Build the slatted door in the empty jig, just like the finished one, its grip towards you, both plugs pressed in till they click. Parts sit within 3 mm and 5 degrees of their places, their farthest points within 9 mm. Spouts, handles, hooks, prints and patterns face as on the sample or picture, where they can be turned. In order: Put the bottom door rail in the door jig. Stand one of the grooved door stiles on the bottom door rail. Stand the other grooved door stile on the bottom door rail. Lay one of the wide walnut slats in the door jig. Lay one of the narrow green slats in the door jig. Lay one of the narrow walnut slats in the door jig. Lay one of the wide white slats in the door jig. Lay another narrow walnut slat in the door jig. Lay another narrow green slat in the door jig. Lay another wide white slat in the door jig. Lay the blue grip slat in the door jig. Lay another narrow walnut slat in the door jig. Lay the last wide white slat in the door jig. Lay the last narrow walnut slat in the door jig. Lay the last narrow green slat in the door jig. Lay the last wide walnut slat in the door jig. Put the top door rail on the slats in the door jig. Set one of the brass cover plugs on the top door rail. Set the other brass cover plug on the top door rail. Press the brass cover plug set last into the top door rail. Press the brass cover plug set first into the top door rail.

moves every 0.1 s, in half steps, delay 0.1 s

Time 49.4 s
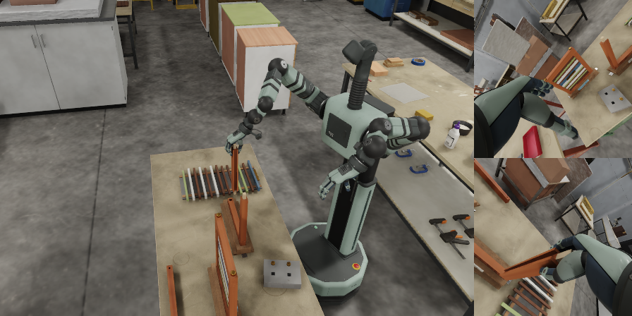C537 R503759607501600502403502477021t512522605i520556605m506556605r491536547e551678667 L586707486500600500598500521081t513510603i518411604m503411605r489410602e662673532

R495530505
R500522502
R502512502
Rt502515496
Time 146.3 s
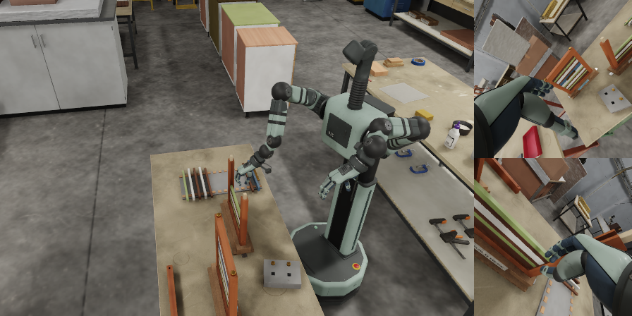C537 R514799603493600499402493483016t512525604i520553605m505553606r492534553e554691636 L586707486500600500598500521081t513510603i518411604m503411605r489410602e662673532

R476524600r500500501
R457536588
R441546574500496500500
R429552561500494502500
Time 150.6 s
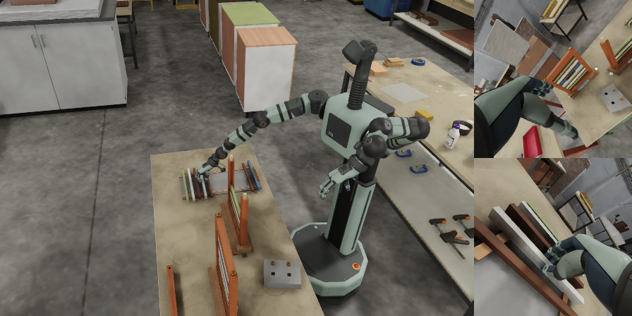C537 R459844653492600499403492477009t513527605i521549606m505549606r492534555e537749668 L586707486500600500598500521081t513510603i518411604m503411605r489410602e662673532

Rt501512496i499496498m500495497r500500498
Rt501514495i499494498m500494497r500500497
hold
Rt501513496i499493498m500493497r500500498
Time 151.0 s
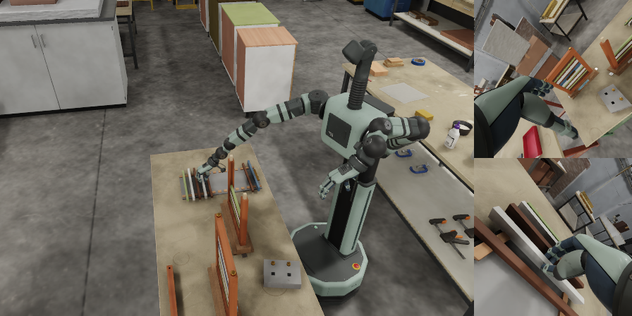C537 R459844653493600499403492477007t513528604i520549606m505549606r492534553e537749668 L586707486500600500598500521081t513510603i518411604m503411605r489410602e662673532

Rr500500498
Rr500500498
hold
R502494502r500500498
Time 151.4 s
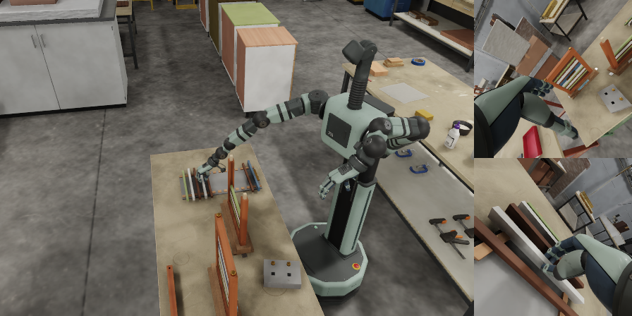C537 R459844653492600499403492477007t513528604i521548606m506548606r492534551e537749668 L586707486500600500598500521081t513510603i518411604m503411605r489410602e662673532

R502476502
R502454500498502500500
R503436494498504498500r500501498
R504426487500506496500
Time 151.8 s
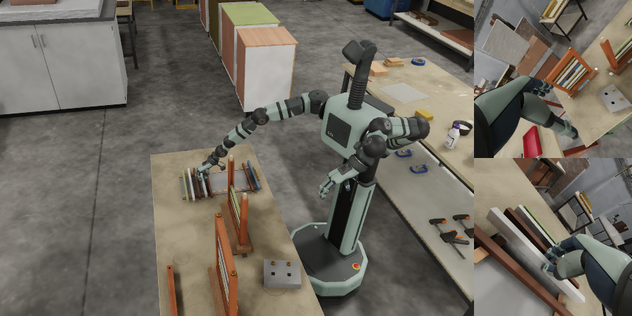C537 R459841653492600498403492477007t513528604i521548606m506548606r492534549e535742668 L586707486500600500598500521081t513510603i518411604m503411605r489410602e662673532

R506426469501512492500
R506434451502520488500
R506430433502526484500r500501499
R507426427502528482500
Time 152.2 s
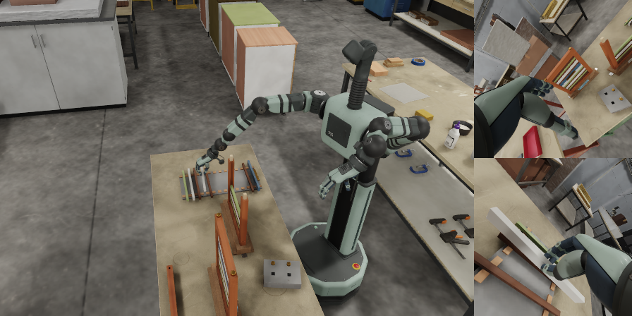C537 R460824646498600499401498487007t513528604i521548606m506548606r492535547e534725663 L586706487500600500598500521081t513510603i518411604m503411605r489410602e662673532

R511422426502524484500
R515420430500518486500
R518420433501512488500
R522420435501508492500
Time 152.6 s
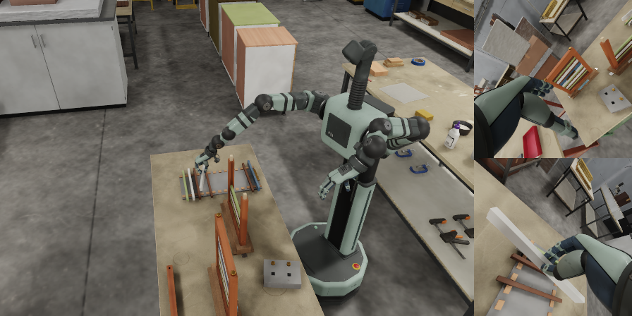C537 R462808630510600501401510505007t513528604i521548606m506548606r492536547e537715652 L586707486500600500598500521081t513510603i518411604m503411605r489410602e662673532

R526420436500500496500t502514495r499501500
R531420438500494498500
R535420439500492498500
R539422441500492500500
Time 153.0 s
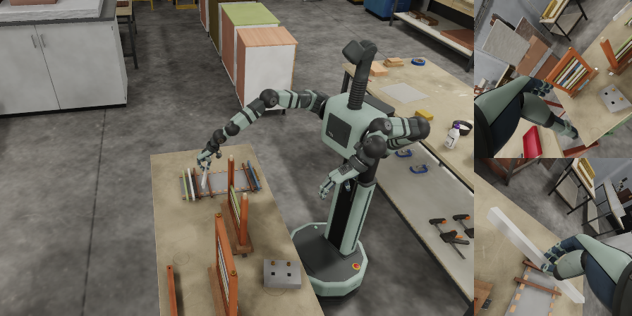C537 R468790616514599501401514506007t513528604i521548606m506548606r491536547e543704645 L586707486500600500598500521081t513510603i518411604m503411605r489410602e662673532

R543426440500490500500
R549428438500488500500
R555434437500488498500
R561438436500488498500
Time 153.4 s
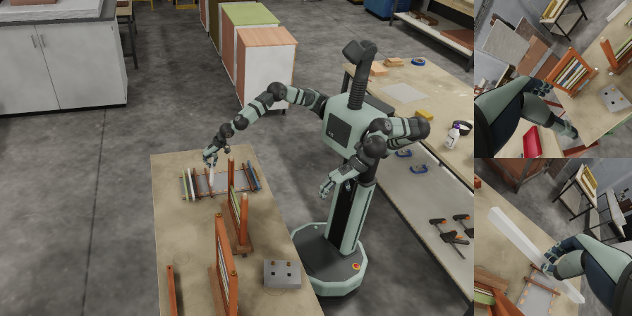C537 R477773602514599502401514499007t513529604i521548606m506548606r491537547e551693640 L586707486500600500598500521081t513510603i518411604m503411605r489410602e662673532

R565442440500486500500
R569444439500484500500
R571446441498484500500
R570448443498486498500
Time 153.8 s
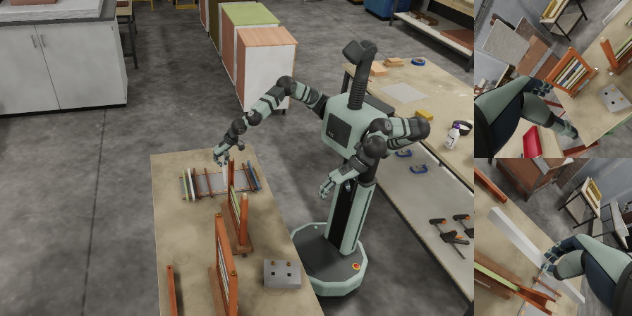C537 R491761588514599504402514488007t513529604i521548606m506548606r491537547e560684636 L586707486500600500598500521081t513510603i518411604m503411605r489410602e662673532

R562454448500488498500
R551468457500488500500
R533500474
R515528492
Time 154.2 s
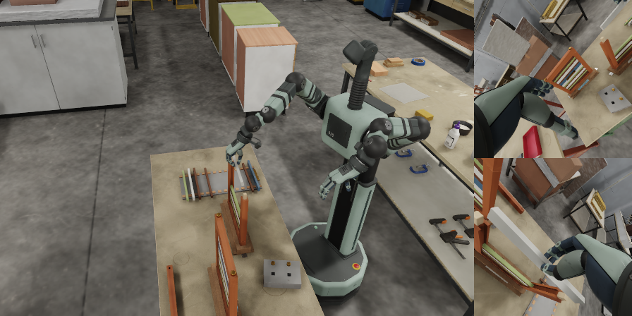C537 R505751576513599505403514479007t513529604i521548606m506548606r491537547e569678632 L586707486500600500598500521081t513510603i518411604m503411605r489410602e662673532

R504538501
R500536504
R500532504
R502526504
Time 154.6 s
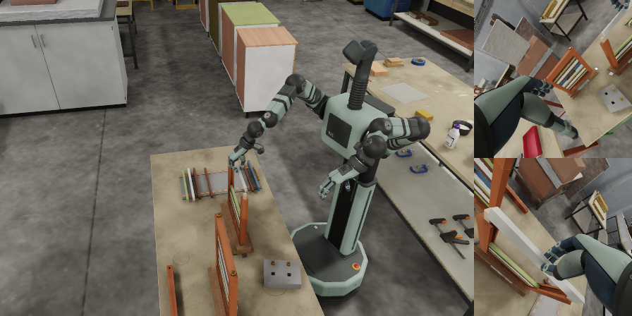C537 R507759575514599505404514478007t513529604i521548606m506548606r491537547e568680631 L586707486500600500598500521081t513510603i518411604m503411605r489410602e662673532

R502514504
hold
hold
hold
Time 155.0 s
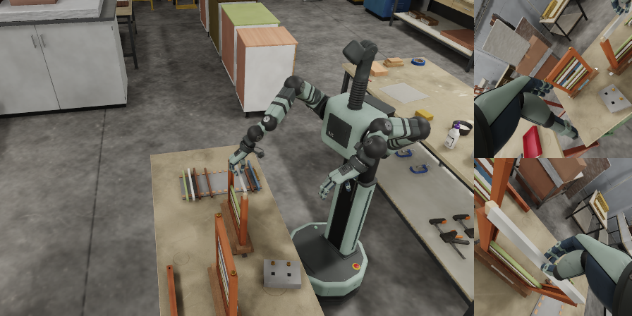C537 R507762575513599505404514478007t513529604i521548606m506548606r491537547e567682630 L586707486500600500598500521081t513510603i518411604m503411605r489410602e662673532

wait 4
R500498504
R501500506
hold
hold
R500498504
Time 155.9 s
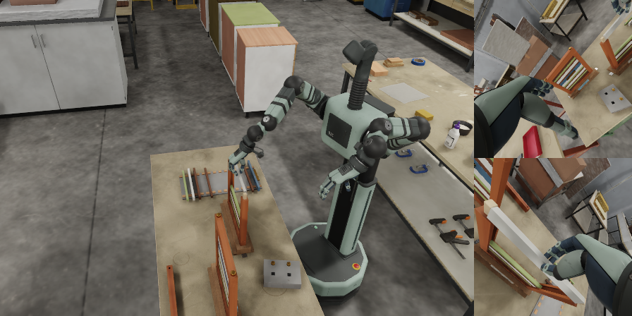C537 R507763575513599505404514478007t513529604i521548606m506548606r491537547e567682631 L586707486500600500598500521081t513510603i518411604m503411605r489410602e662673532

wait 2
R500504504499500504500
R499510504497500510500
R498510502497500508500
R496508502
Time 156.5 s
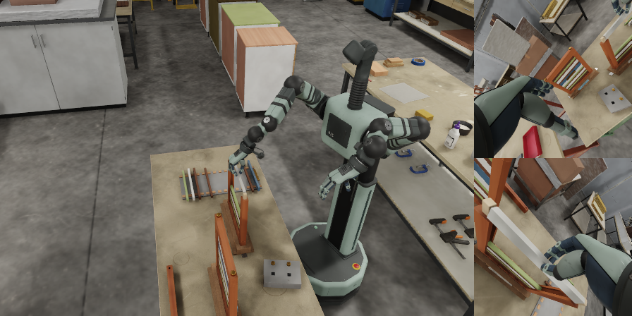C537 R507763575511599504403512478007t513529604i521548606m506548606r491537547e567682631 L586707486500600500598500521081t513510603i518411604m503411605r489410602e662673532

R494506503t503513496
R494502503498500502500
R502504504497500510500
R509506505496500519500
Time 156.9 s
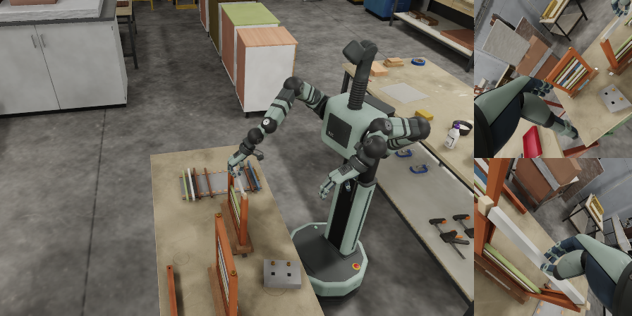C537 R505765575508600503403509478007t514528604i521548606m506548606r491537547e566683630 L586707486500600500598500521081t513510603i518411604m503411605r489410602e662673532

R509502505496500515500
hold
hold
hold
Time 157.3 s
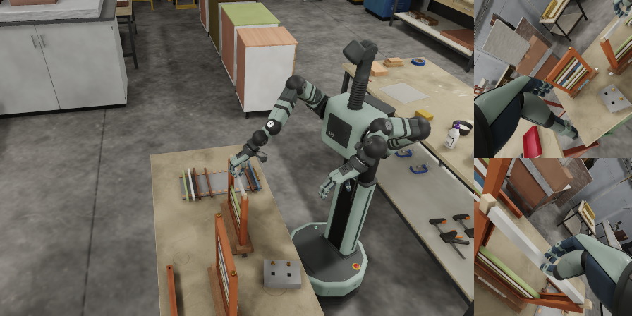C537 R506766575499600501403499477007t514528604i521548606m506548606r491537547e569681630 L586707486500600500598500521081t513510603i518411604m503411605r489410602e662673532

hold
hold
hold
R502522504500500504500
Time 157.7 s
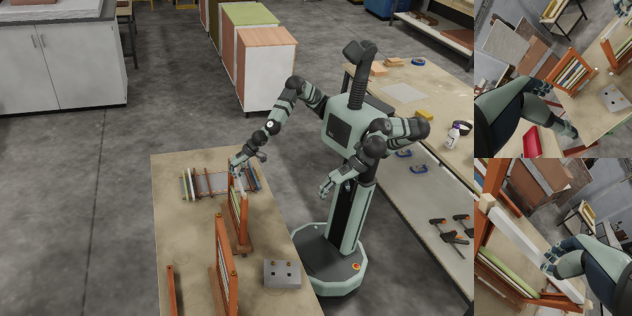C537 R506767575499600500403499477007t514528604i521548606m506548606r491537547e568681630 L586707486500600500598500521081t513510603i518411604m503411605r489410602e662673532

R502546504499500508500
R502564504499500508500
R502574504499500508500
R502578504e474552483
